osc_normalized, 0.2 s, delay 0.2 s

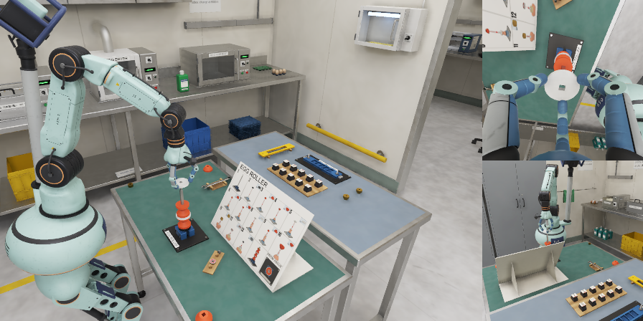R 327 -226 265, 1 -1 -100, -95 31 -1, 53, tips 0 -36 146, 30 17 146, -29 16 146. Base. Camera -50 -1179 902, 49 72 -48, 83 -56 1

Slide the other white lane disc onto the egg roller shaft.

[0.001, -0.001, -0.027, 0.000, 0.000, 0.000, 0.47, 0.000, 0.000, 0.000, 0.000, 0.000, 0.000, 0.000, 0.000, 0.000, 0.000, 0.000, 0.000]
